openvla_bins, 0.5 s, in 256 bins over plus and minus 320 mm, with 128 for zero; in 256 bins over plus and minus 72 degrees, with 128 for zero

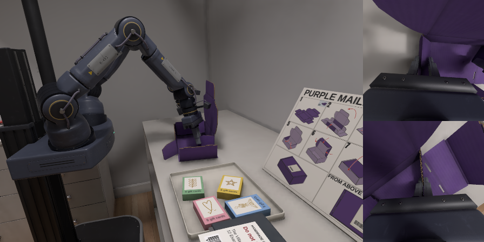R 75 87 945, 29 95 14, -44 26 -86, 2. L 62 21 1117, 41 89 18, 3 18 -98, 23. Base. Camera 387, -8 -96 -28

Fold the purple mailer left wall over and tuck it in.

128 128 128 128 128 128 0 130 133 132 137 133 103 17 128 128 128
